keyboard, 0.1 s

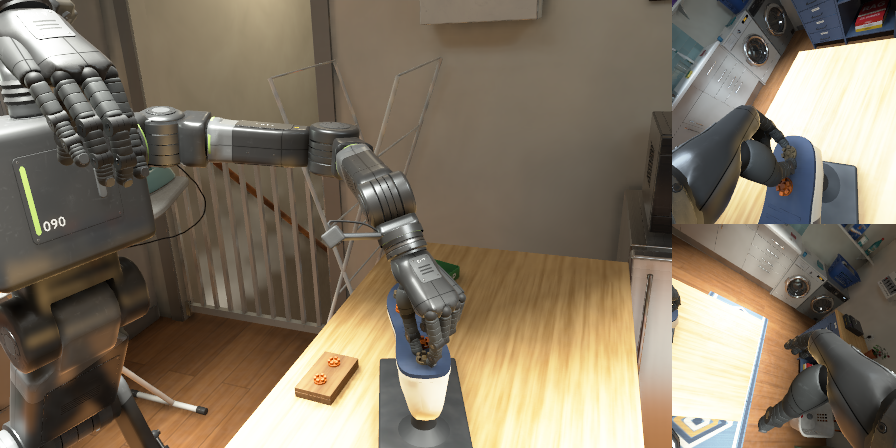R -230 121 526, 0 100 0, 78 0 -62, 96, tips 15 -12 123, 21 106 124, 4 106 125, -13 107 122, -28 104 102. L 94 462 694, 0 100 0, -50 0 87, 7, tips 15 -32 124, 15 -63 125, 7 -44 63, -10 -41 57, -22 -42 52. Base. Camera 1480, -2 35 94, 100 6 0

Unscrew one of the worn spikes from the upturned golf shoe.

L> f1 q11 x7
